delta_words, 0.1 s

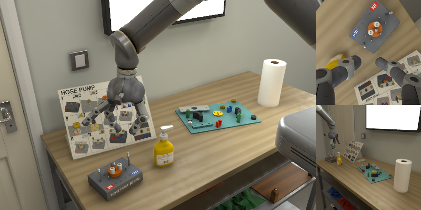R -111 509 829, -8 100 -3, -97 -7 22, 26, tips 0 -25 175, 30 123 158, 0 24 178, -30 123 158. Base. Camera 1535, -1 46 89, 100 1 0

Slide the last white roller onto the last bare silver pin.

R right 30 up 7 away 42 tipnear 2 ccw 6 tipright 1 close 1t500500500i500501499m500499500r500501499 B500500500
